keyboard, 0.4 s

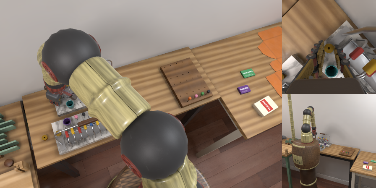R -316 966 440, -23 96 13, 30 -5 95, 24. Base. Camera 1005, 9 89 45, 99 -10 0

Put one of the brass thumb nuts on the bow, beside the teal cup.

> f4 x6
